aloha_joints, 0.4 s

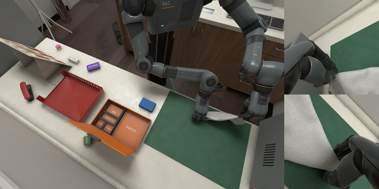R joints 36 5 -60 79 -5 -92 94, 556 49 17, 2 1 -100, 88 -47 2, 25, tips 17 28 122, 26 69 124, 6 70 124, -15 70 121. L joints 32 49 -34 105 43 -60 23, 646 177 160, 10 -5 -99, -91 39 -11, 0, tips 16 -47 121, 24 -52 125, 6 -51 123, -13 -47 121. Torso joints 797. Base. Camera 747 -298 800, -45 5 -89, 22 97 -5
[0.561, 0.850, -0.585, 1.840, 0.756, -1.052, 0.407, 0.00, 0.016, -0.047, 0.121, 0.024, -0.052, 0.125, 0.006, -0.051, 0.123, -0.013, -0.047, 0.121, 0.622, 0.090, -1.054, 1.373, -0.085, -1.605, 1.640, 0.26, 0.017, 0.028, 0.122, 0.026, 0.069, 0.124, 0.006, 0.070, 0.124, -0.015, 0.070, 0.121, 0.797, 0.000, 0.000, 0.000]

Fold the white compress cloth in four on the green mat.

[0.560, 0.851, -0.585, 1.841, 0.756, -1.052, 0.408, 0.00, 0.022, -0.076, 0.104, 0.022, -0.031, 0.114, 0.006, -0.043, 0.119, -0.013, -0.047, 0.121, 0.621, 0.090, -1.055, 1.373, -0.085, -1.605, 1.641, 0.00, 0.019, 0.053, 0.115, 0.024, 0.054, 0.120, 0.006, 0.062, 0.122, -0.014, 0.063, 0.121, 0.797, 0.000, 0.000, 0.000]
